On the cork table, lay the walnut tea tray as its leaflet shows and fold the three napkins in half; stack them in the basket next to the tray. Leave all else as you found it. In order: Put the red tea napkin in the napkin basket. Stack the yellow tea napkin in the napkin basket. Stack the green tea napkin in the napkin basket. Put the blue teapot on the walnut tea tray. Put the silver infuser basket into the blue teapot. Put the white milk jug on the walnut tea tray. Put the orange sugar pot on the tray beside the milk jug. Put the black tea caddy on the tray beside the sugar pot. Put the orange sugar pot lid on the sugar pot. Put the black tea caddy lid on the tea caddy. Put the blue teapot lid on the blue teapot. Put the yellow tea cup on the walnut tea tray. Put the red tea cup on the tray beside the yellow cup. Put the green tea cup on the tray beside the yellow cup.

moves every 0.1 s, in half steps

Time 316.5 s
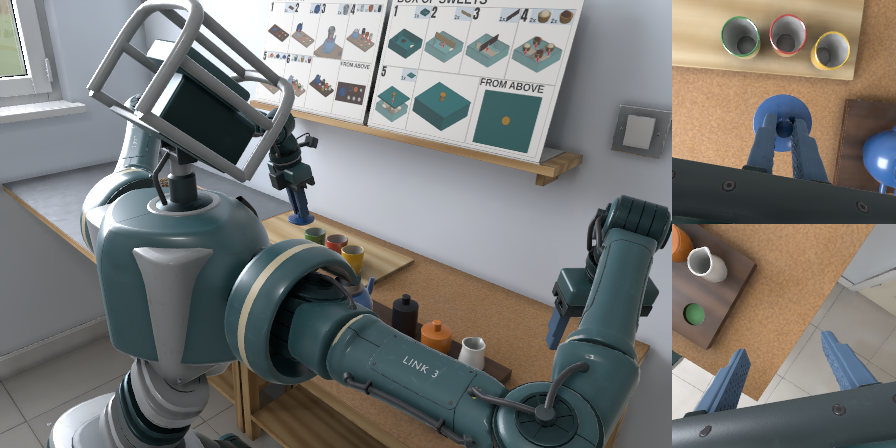C524 R588616405500597526600500502072e546590334 L481618527521597516559500419016e396563538

L532498434500516500500
L533500431500516500500
L533500431500514500500
L531498432500516500500
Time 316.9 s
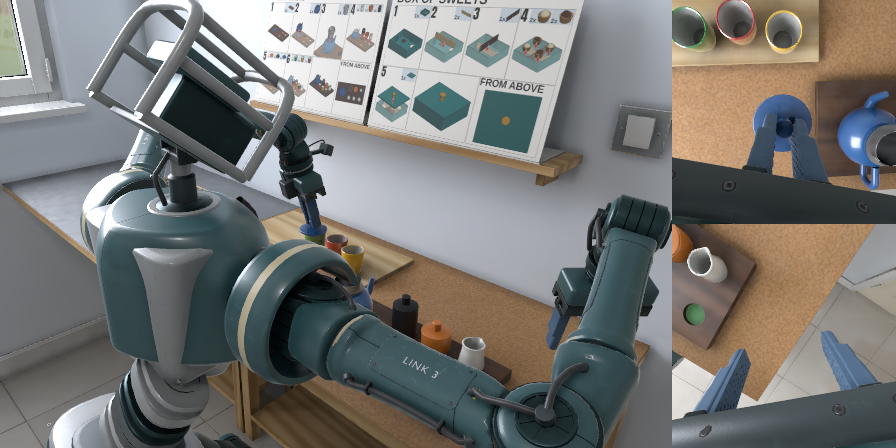C524 R588616405500597526600500502072e546590334 L488618514522597514550501414016e407559536

L531498432497516499500e551478487
L533500431497516499500
L532500434500516500500
L532500434500516500500
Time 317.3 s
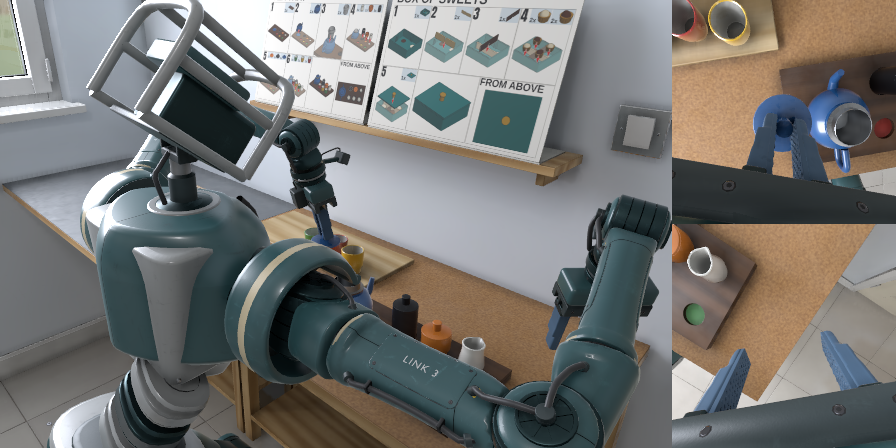C524 R588616405500597526600500502072e546590334 L495617499523597511539501408016e420554533

L531498432500514500500
L532504434500512500500
L531510436499512498500
L529520446497508499500
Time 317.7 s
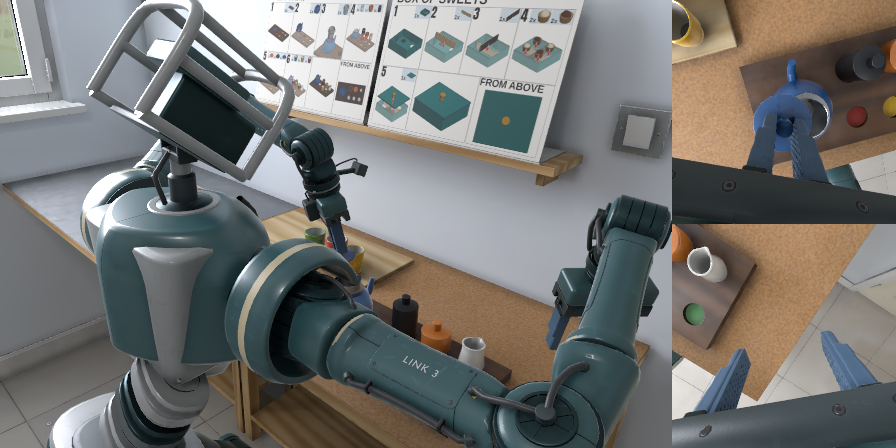C524 R588616405500597526600500502072e546590334 L503618485524597508530501405016e433552528

L523526457
L517522469500500500500
L513514479e523494482
L506508489
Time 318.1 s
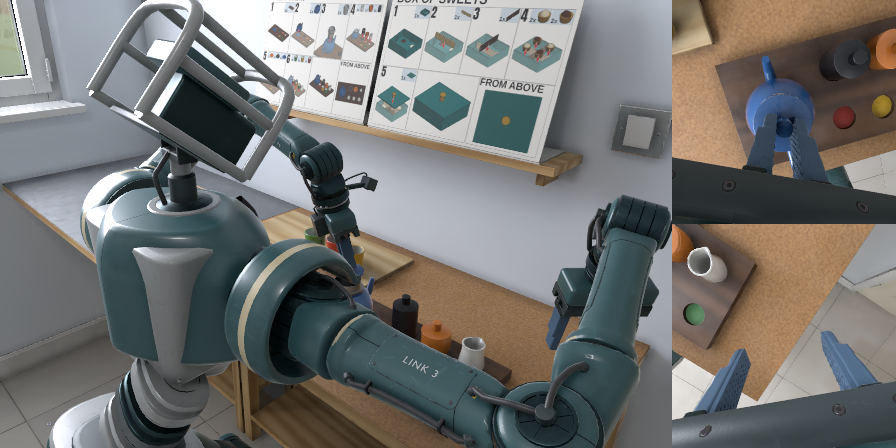C524 R588616405500597526600500502072e546590334 L507623477524597508529500404016e441552524

L501502497
hold
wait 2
L498502501
L498506501
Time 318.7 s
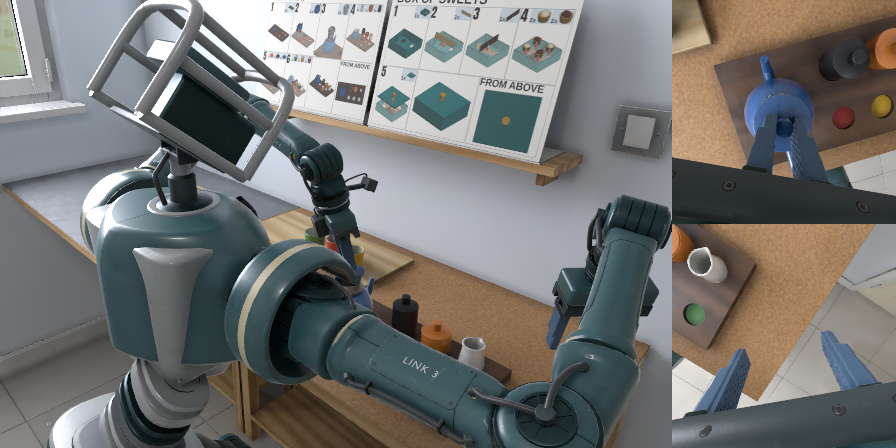C524 R588616405500597526600500502072e546590334 L507623477524597508529500404016e441552524

L497506499
L497506499
L498506501
L498506501
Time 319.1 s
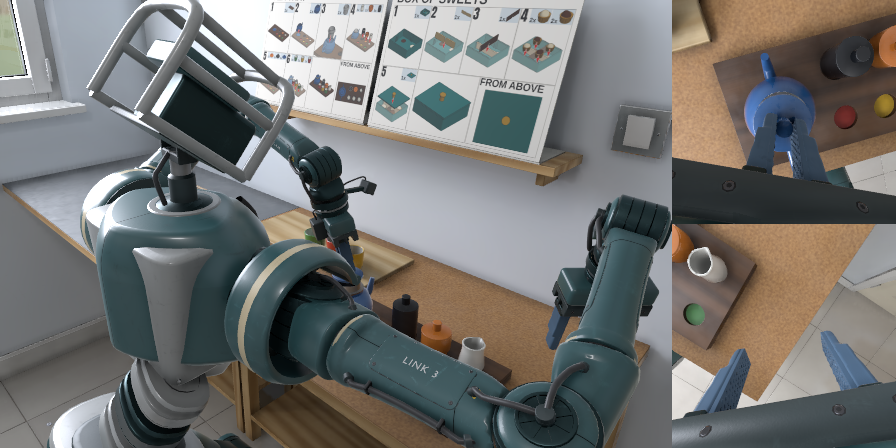C524 R588616405500597526600500502072e546590334 L507625477524597508529500404016e442553524

L500506500
L500508500
L500508500
L500506500
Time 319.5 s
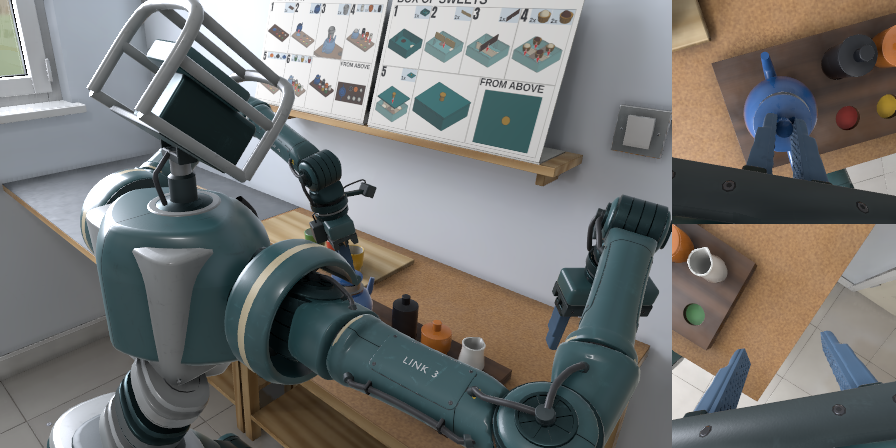C524 R588616405500597526600500502072e546590334 L507626477524597508529500404016e442553524

L500506500
L500508500
L500508500
L500500500
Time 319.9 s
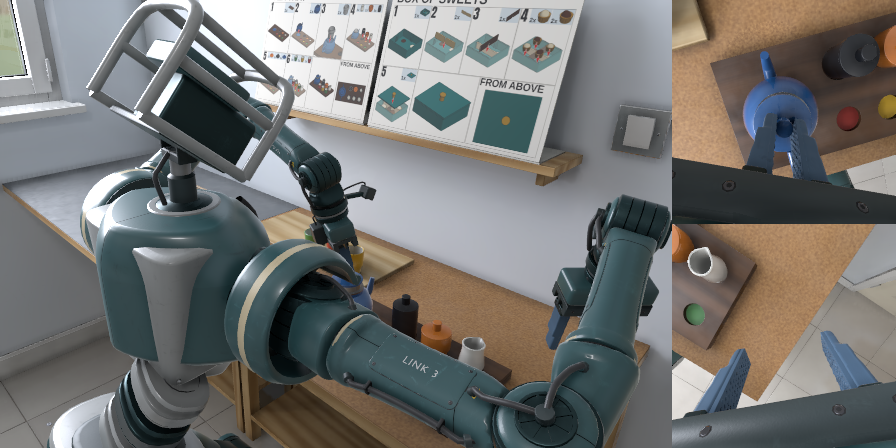C524 R588616405500597526600500502072e546590334 L507628477525597508529500404016e442554524

hold
hold
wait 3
L500500500500500500510
L500500500499500498507
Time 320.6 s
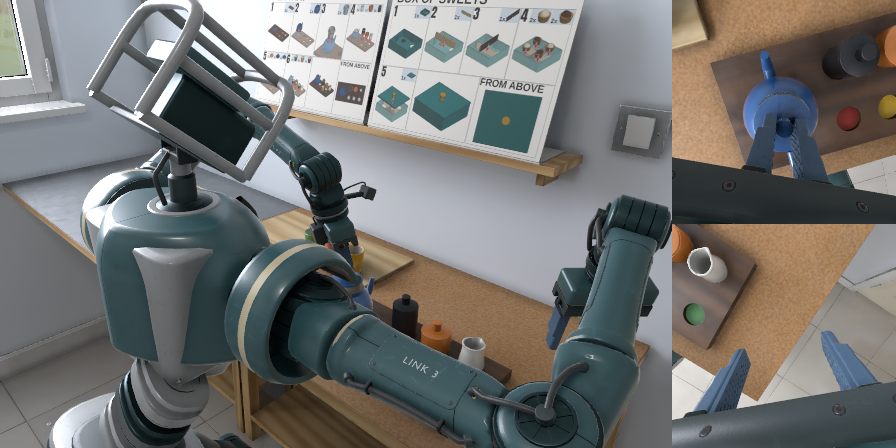C524 R588616405500597526600500502072e546590334 L507628477524597508529500404021e442554524

L500500500499500498512
hold
hold
hold
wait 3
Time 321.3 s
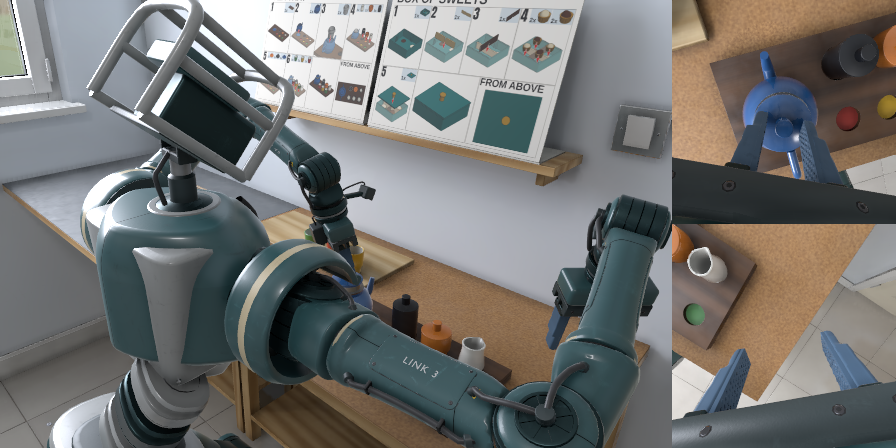C524 R588616405500597526600500502072e546590334 L507628477525596507529500404033e442554524

L500490500
L500478500
L498464501
L496452502501500502503
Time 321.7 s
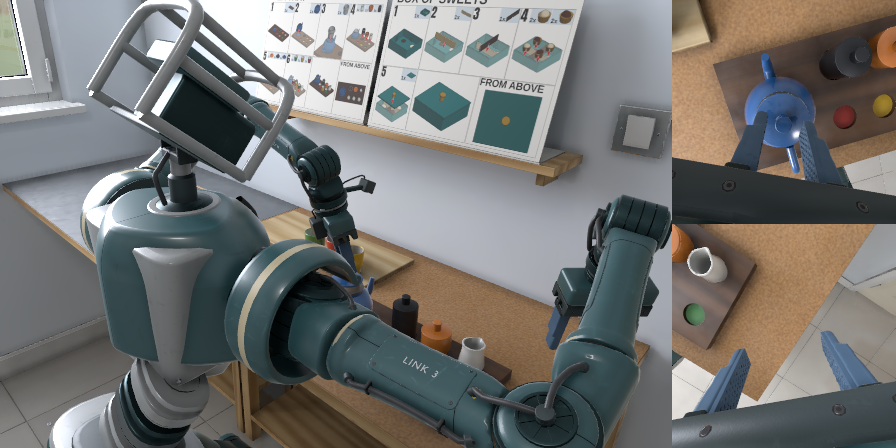C524 R588616405500597526600500502072e546590334 L507623477525596507529500404033e441552524

L488448512
L475452524
L459464537
L450472546500500500506
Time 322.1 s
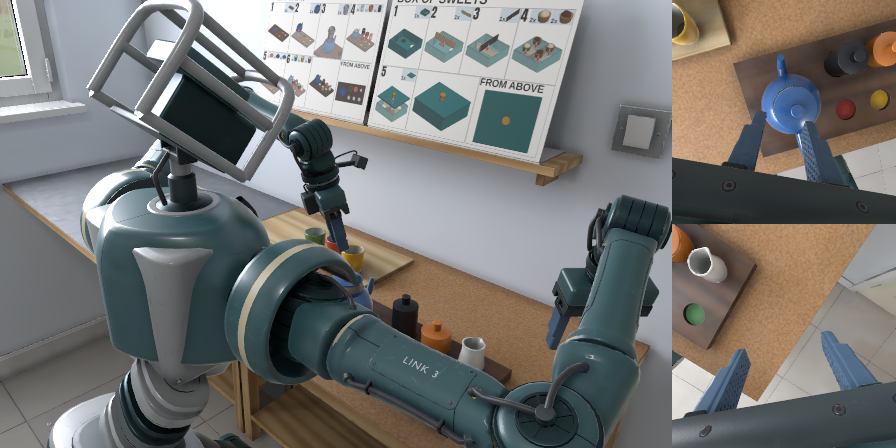C524 R588616405500597526600500502072e546590334 L501613482525597508529500404036e432550527

L447476549
L448476551500500500503e423508524
L446480552e422512521
L446486552500500500504e423518518
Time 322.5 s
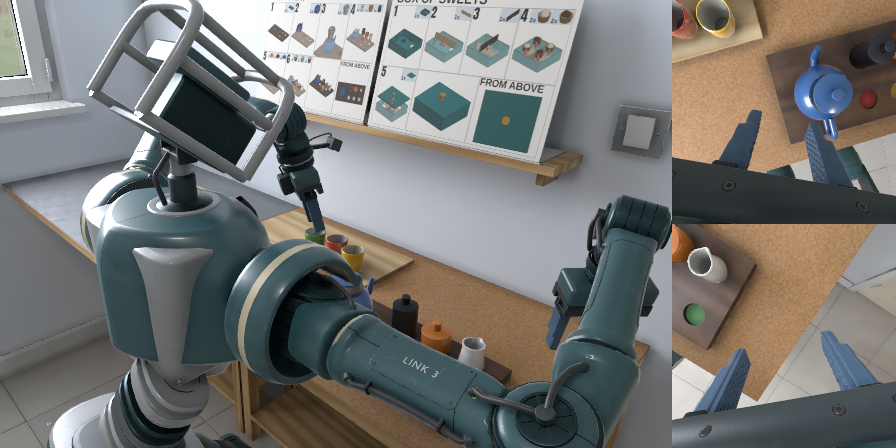C524 R588616405500597526600500502072e546590334 L489608493525597507529500404045e414552533

L446492552500498500500
L444496552501494502504
L445500554501494502500
L445502554501494502504
